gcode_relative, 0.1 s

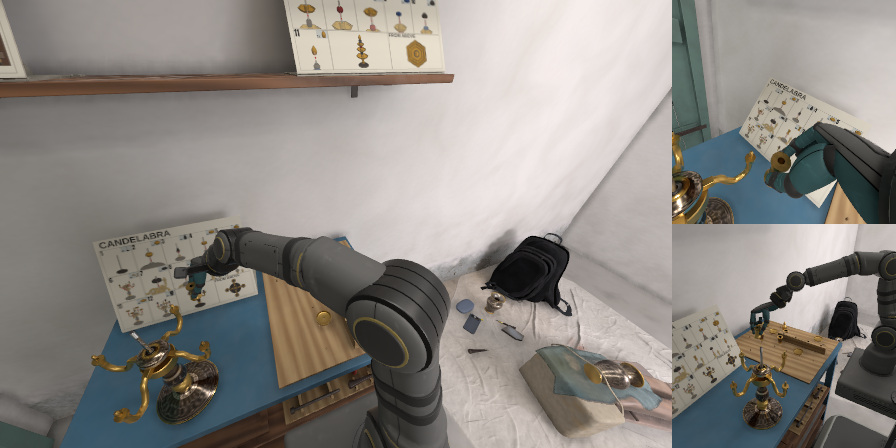R 453 319 274, -14 48 -87, 96 29 0, 5, tips 14 26 104, 16 49 106, 6 38 53. Base. Camera 21 128 707, 76 -29 -59, -36 -93 0

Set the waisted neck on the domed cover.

G91 G1 X-13.5 Y15.0 Z10.0 A0.0 B0.0 C2.2 S0.0
